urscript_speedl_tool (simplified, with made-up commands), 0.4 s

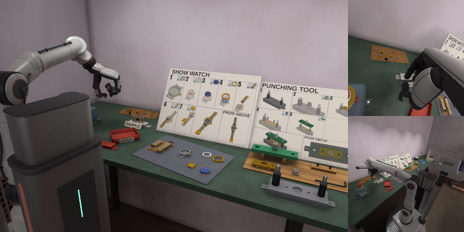R -326 386 1271, -1 100 6, 83 -3 55, 1, tips 25 50 154, 26 83 157, 9 62 106, -14 57 94, -30 55 85. Base. Camera 539, 0 35 93, 100 0 0

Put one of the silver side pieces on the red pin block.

speedl(in_tool([0.039, 0.131, 0.038, -0.06, 0.07, 0.73]), a=5)
rq_move(253)
set_thumb([0.000, 0.000, 0.000])
set_index([0.000, 0.000, 0.000])
set_middle([0.000, 0.000, 0.000])
set_ring([0.000, 0.000, 0.000])
set_little([0.000, 0.000, 0.000])
set_base([0.000, 0.000, 0.000])
